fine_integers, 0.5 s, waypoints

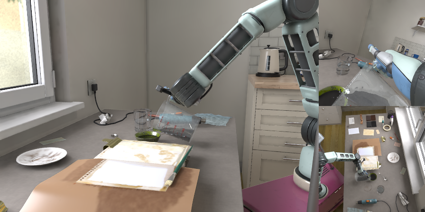R 578 392 150, 65 5 -76, 62 -62 48, 0, tips 55 80 67, 19 37 52, 4 40 51, -10 37 49, -25 40 50. Camera -283 863 348, 88 -43 -20, -44 -90 0
57837,39172,15005,24476,12054,9314,0,5519,7973,6683,1857,3707,5214,384,3956,5122,-1045,3724,4916,-2487,3976,4968

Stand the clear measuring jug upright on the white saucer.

56450,37645,15858,24597,11386,11967,0,5351,8087,6679,1957,3807,4714,384,4156,4622,-1045,3924,4415,-2486,3976,4768
